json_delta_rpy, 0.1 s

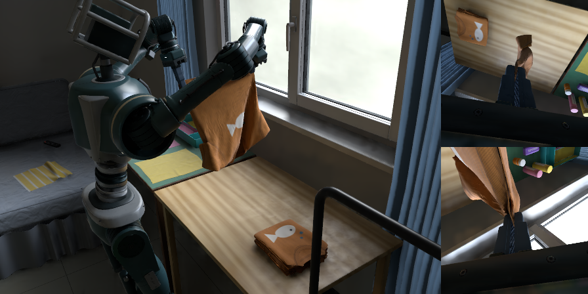R 588 39 1295, 23 50 -83, -6 86 50, 3. L 291 37 1291, 17 -21 -96, 2 98 -21, 3. Base. Camera -272 -1196 1674, 45 79 -42, 86 -52 -5

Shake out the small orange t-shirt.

{"right": {"grip": 0.00}, "left": {"grip": 0.00}}
